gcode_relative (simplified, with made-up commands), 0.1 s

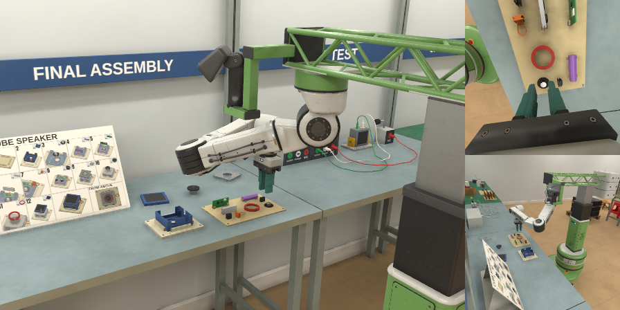R 645 -88 79, 0 0 -100, 100 -2 0, 25. Base. Camera -604 937 732, 78 -55 -31, -57 -82 3

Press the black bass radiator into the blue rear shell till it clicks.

G91 G1 X0.0 Y-5.3 Z-7.6
